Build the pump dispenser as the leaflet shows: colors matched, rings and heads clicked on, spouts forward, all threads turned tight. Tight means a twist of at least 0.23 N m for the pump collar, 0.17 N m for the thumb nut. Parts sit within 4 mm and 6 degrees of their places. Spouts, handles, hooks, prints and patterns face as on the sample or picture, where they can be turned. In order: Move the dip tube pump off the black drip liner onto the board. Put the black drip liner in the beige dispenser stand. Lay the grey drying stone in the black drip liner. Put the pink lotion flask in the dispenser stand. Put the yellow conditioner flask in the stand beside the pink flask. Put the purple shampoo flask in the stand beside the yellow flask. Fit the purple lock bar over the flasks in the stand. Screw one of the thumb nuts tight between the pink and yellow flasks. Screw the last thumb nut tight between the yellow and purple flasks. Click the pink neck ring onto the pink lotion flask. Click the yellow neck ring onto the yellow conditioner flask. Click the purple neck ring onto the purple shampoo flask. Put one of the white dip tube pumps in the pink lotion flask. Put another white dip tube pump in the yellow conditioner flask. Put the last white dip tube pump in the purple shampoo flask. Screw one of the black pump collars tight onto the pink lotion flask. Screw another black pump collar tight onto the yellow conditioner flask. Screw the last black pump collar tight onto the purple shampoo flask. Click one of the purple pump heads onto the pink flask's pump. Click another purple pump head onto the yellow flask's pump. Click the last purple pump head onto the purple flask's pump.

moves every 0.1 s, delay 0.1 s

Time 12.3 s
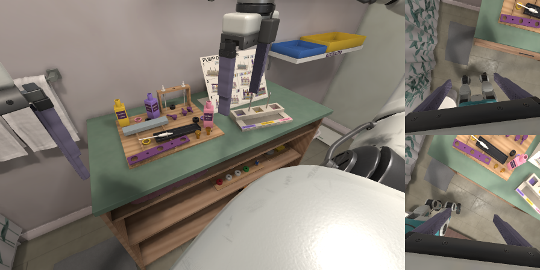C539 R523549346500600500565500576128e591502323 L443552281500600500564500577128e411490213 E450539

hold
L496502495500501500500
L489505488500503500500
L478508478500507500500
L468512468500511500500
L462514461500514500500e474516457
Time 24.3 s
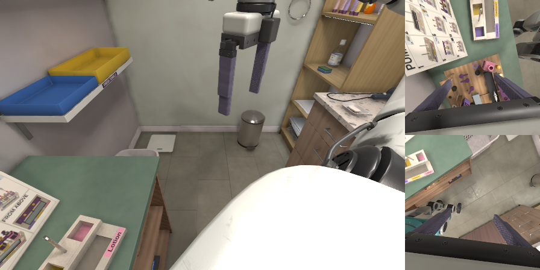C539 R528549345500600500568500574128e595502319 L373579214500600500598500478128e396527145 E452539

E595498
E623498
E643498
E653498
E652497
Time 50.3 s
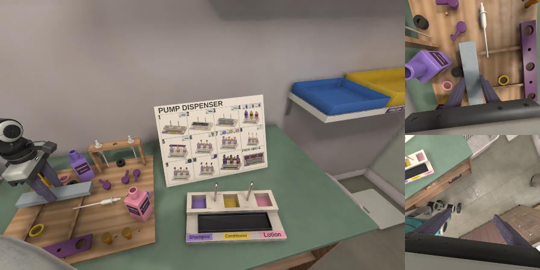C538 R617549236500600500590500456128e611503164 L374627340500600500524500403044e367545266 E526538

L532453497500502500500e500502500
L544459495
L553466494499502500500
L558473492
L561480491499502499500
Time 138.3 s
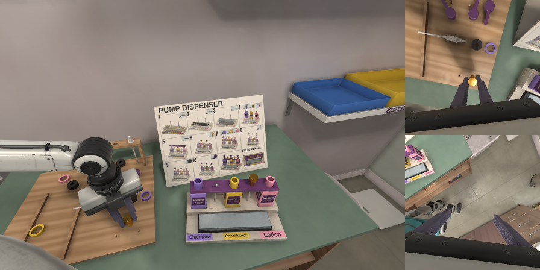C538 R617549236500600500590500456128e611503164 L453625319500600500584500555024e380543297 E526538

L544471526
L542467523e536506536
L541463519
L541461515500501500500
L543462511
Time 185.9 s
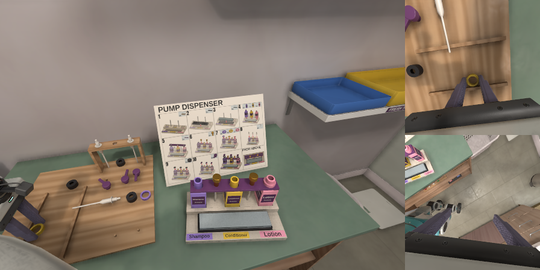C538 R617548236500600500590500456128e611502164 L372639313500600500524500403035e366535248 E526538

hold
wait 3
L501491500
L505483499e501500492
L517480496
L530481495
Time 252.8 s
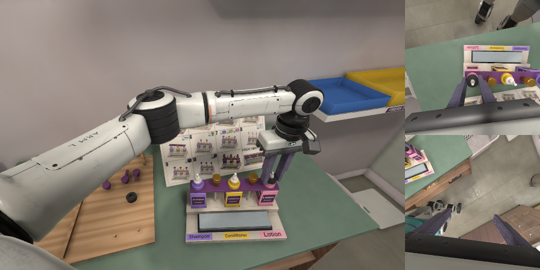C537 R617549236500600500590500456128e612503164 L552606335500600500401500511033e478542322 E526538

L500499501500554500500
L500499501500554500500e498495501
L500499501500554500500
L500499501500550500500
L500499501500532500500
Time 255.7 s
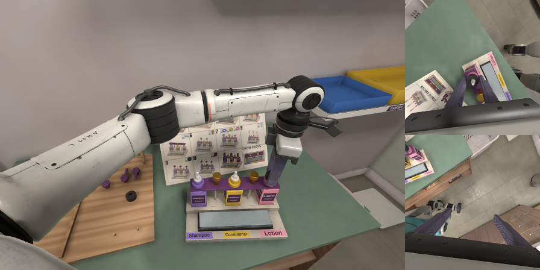C538 R617546236500600500590500456128e611501164 L552604335500600500493500400039e478542322 E526538

L500499500500445500500
L500500499499446500500
L500500500500446500500e501502499
L500500500500445500500
L500500500500445500500e500500500
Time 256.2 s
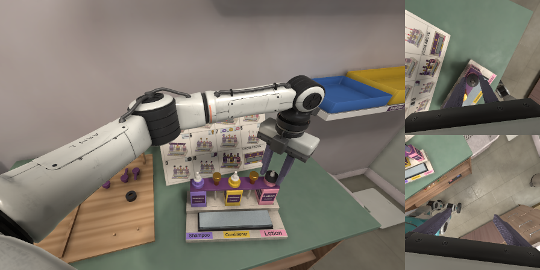C538 R617547236500600500590500456128e611502164 L552605335500600500581500442039e478544321 E526538

L500501500500445500500
L500500500500445500500
L500500500500446500500
L500500500500446500500e499500500
L500500500500445500500
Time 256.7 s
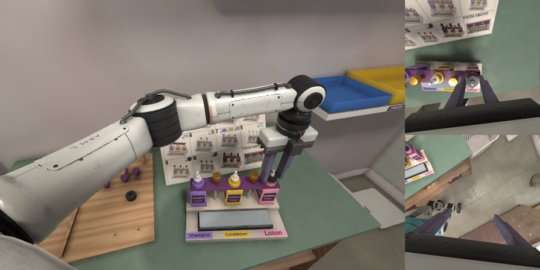C538 R617546236500600500590500456128e611501164 L552604335500600500592500539039e479544321 E526538

L500499501500445500500
L500500500500445499500
L500501500500449499500
L500500500500468500500
L500500500
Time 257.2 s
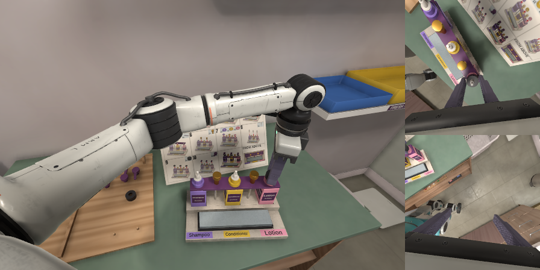C538 R617546236500600500590500456128e611501164 L552604335500600500520500598039e479545321 E526538

hold
L500500500500500500500
hold
L500500500500500500479
L500500500500503500500
L500500500500509500500
L500500500500527500500e499494501
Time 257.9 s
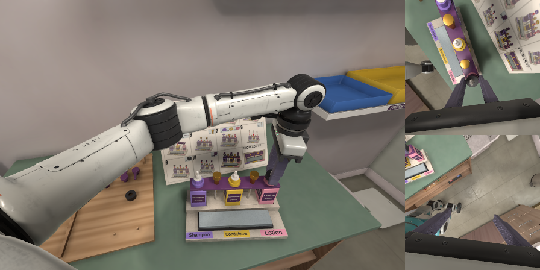C538 R617546236500600500590500456128e611501164 L552603335500600500519500598039e479545321 E526538

L500500501500544500500
L500500500500552500500
L500500500500554500500
L500500500500555500500
L500500500500555500500e498494501
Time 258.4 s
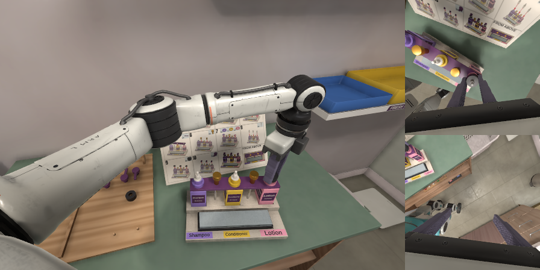C538 R617546236500600500590500456128e611501164 L552604335500600500591500541033e478544321 E526538

L500500500500554500500
L500500500500554500500
L500500500500555500500
L500500500500555500500
L500500500500554500500e501497500
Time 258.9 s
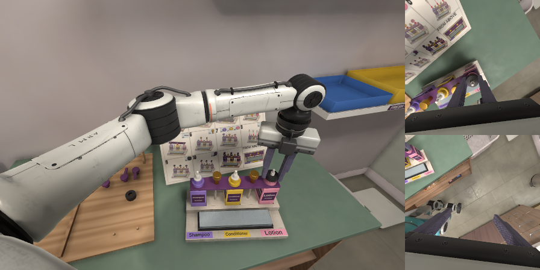C538 R617546236500600500590500456128e611501164 L552603335500600500583500444033e478542322 E526538

L499500500500554500500
L499500500500554500500
L499500500500554500500
L499500500500555500500e500495501
L500500500500555500500
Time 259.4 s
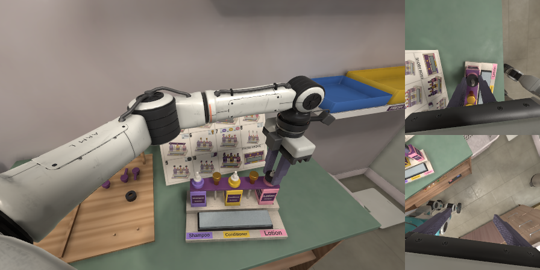C538 R617546236500600500590500456128e611501164 L552604335500600500496500400033e478541322 E526538

L499500501500554500500
L499500501500554500500
L499500501500554500500
L500500501500554500500e499495500
L500500501500554500500
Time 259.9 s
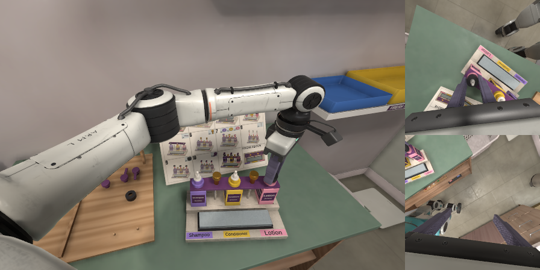C538 R617546236500600500590500456128e611501164 L552604335500600500413500451033e478541322 E526538

L500500501500554500500
L499500501500555500500
L499500501500555500500
L500500501500554500500
L500500501500554500500e501495500
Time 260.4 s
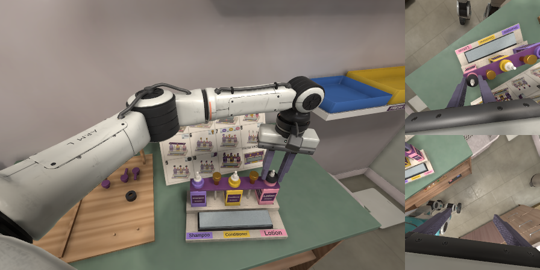C538 R617546236500600500590500456128e611501164 L552605335500600500408500540033e478541322 E526538

L500500501500554500500
L500500501500551500500
L500500501500532500500
hold
hold
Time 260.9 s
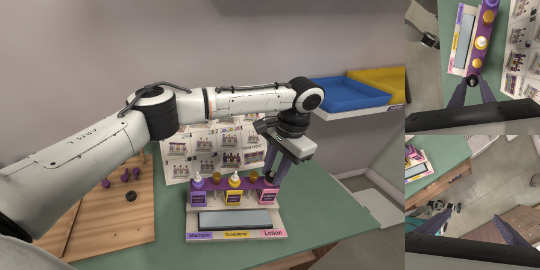C537 R617546236500600500590500456128e611501164 L552605335500600500464500593033e478540322 E526538

L500500501500500500500
hold
hold
L500500501500498500510
L500500501500494500506
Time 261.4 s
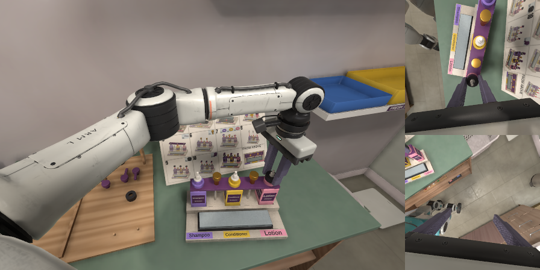C537 R617546236500600500590500456128e611501164 L552605335500600500464500593033e478540322 E526538

L500500501500475500500
L500500501500455500500
L500500499500447500500e501500500
L500500499500445500500
L500500499500445500500
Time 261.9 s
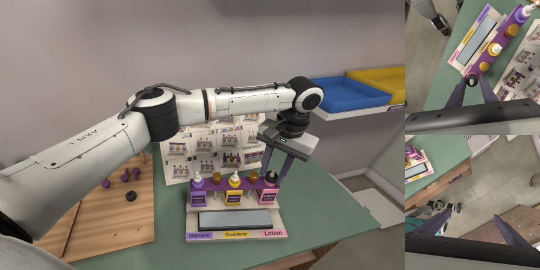C538 R617547236500600500590500456128e611502164 L552605335500600500410500543039e478541322 E526538

L500501500500445500500e501501500
L500500500500445500500
L500499500500445500500
L500500500500445500500e501499500
L500500500500445500500
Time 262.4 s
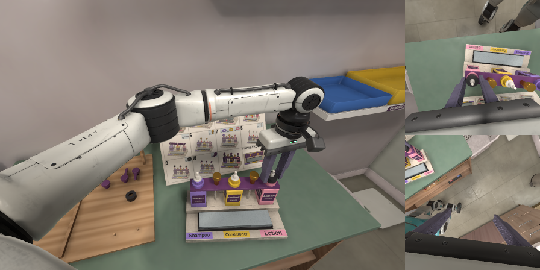C538 R617546236500600500590500456128e611501164 L552605335500600500417500444039e478541322 E526538

L500500500500445500500
L500500500500446500500
L500500500500446500500e501499500
L500500500500445500500
L500500500500445500500
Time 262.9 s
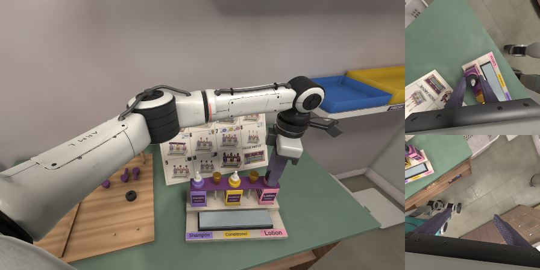C538 R617546236500600500590500456128e611501164 L552604335500600500504500400039e478541322 E526538

L500500499499445500500
L500500500500445500500
L500500500500445500500e500500500
L500500500500445500500
L500500501500445500500
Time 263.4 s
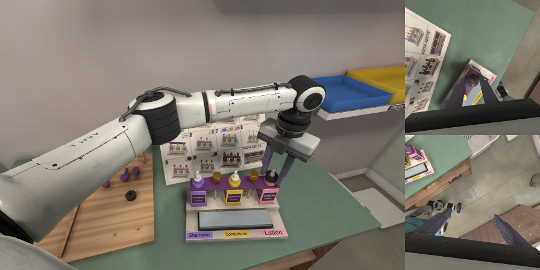C538 R617546236500600500590500456128e611501164 L552604335500600500583500444039e478543322 E526538

L500501500500445500500
L500500500500445500500e498500500
L500500500500445500500
L500500500500445500500
L500501499500445500500
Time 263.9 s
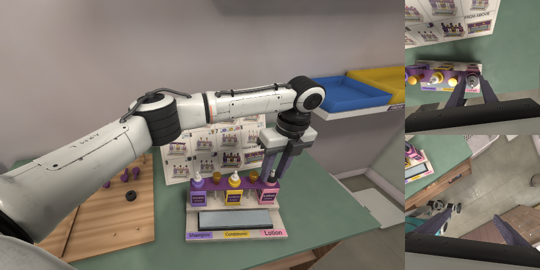C538 R617546236500600500590500456128e611501164 L552604335500600500591500542039e479544321 E526538

L500500500500445500500
L500499500500446500500e498500500
L500500500500449500500
L500500500501468500500
L500500500500488500500
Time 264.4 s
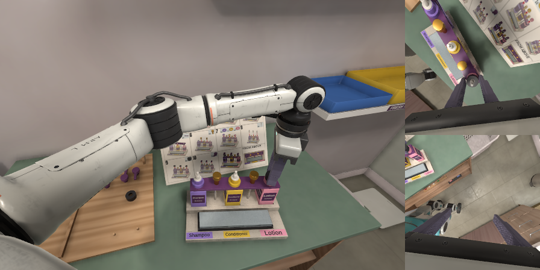C538 R617546236500600500590500456128e611501164 L552604335500600500515500599039e479545321 E526538

hold
hold
L500500500500501500479
hold
hold
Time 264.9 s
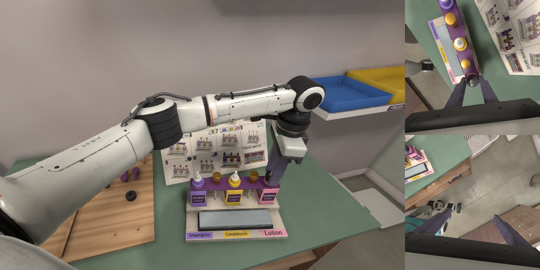C538 R617546236500600500590500456128e611501164 L552604335500600500513500599039e479545321 E526538

hold
hold
hold
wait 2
L500500500501511500500
L500500500501525500500
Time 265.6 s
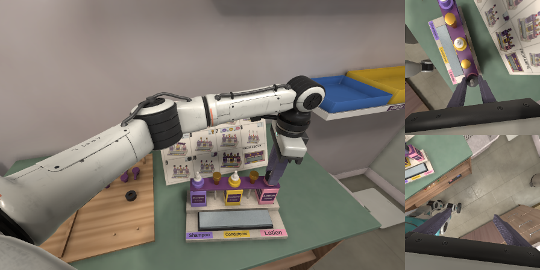C538 R617546236500600500590500456128e611501164 L552604335500600500520500598033e479545321 E526538

L500500500500538500500
L500500500500548500500
L500500500500552500500e497495501
L500500500500553500500
L500500500500553500500
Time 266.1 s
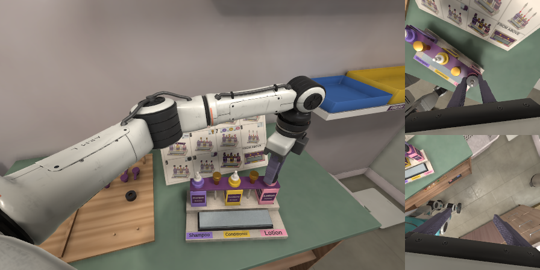C538 R617546236500600500590500456128e611501164 L552604335500600500587500549033e478543321 E526538

L500500500500553500500
L500500500500553500500
L500500500500553500500e497495501
L500500500500553500500
L499500500499553500500
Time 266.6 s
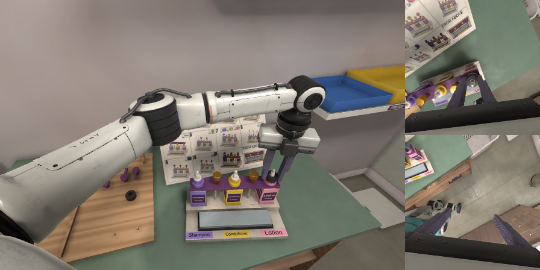C538 R617546236500600500590500456128e611501164 L552604335500600500588500453033e478542322 E526538

L499500500499553500500
L499500500500553500500
L499500500500553500500e500495501
L499500500499552500500
L500500500500484500500
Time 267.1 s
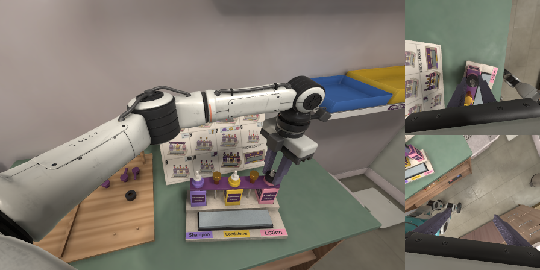C538 R617546236500600500590500456128e611501164 L552605335500600500523500403034e478542322 E526538

hold
L500500500501475500500
hold
hold
L500500501501510500500
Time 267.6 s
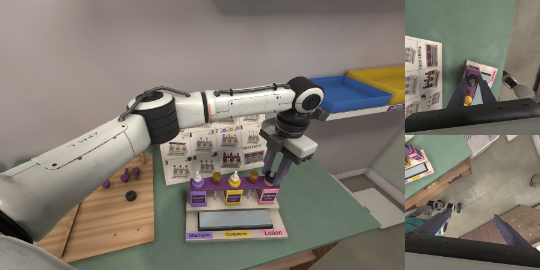C538 R617546236500600500590500456128e611501164 L552605335500600500545500411033e478542322 E526538

L500500501501521500500
L500500501501522500500
L500500500501519500500
L500500500501515500500
L500500500501512500500
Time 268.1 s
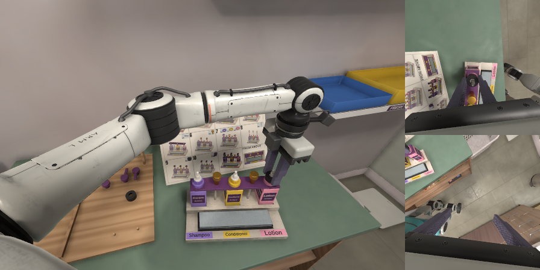C538 R617546236500600500590500456128e611501164 L552605335501600500517500402033e478542322 E526538

hold
hold
L500500500500504500515
hold
hold
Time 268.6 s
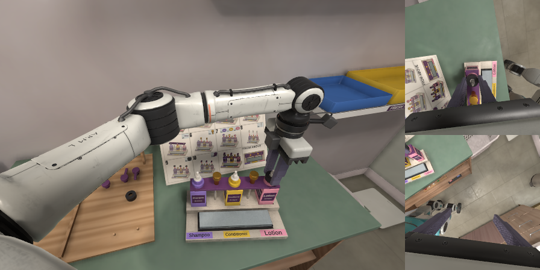C538 R617546236500600500590500456128e611501164 L552605335501600500512500401048e478542322 E526538

hold
L500498500
L500490500
L500480500
L497472500500498500500
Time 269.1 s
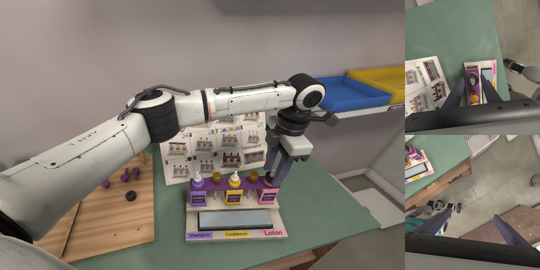C538 R617546236500600500590500456128e611501164 L552599335501600500511500401049e478540322 E526538

L492470499500496500500
L477475500500492500500
L462484500500487501500
L449491501500483501500e451500515
L442497501500480500500e443501514
